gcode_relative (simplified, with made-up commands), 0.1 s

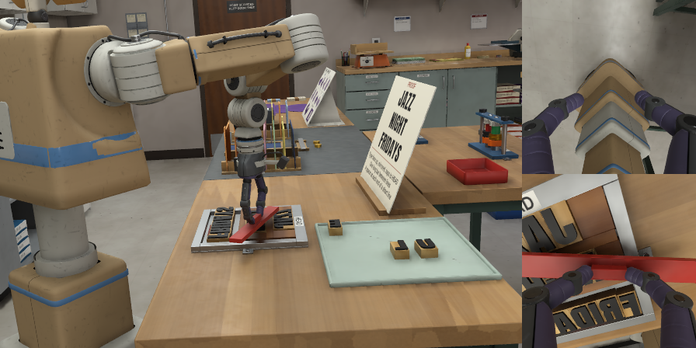R 334 -253 69, 1 -1 -100, -96 -27 0, 33, tips 0 -25 145, 0 24 145. L 299 299 117, 0 1 -100, 71 -70 0, 56, tips 0 37 146, 0 -36 147. Base. Camera -591 -1007 467, 76 60 -25, 61 -79 -6

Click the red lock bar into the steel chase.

T1 G91 G1 X-1.0 Y28.7 Z-0.7 A0.0 B0.1 C4.0 S18.5
T2 G91 G1 X0.0 Y0.0 Z0.0 A0.0 B0.0 C0.0 S56.0
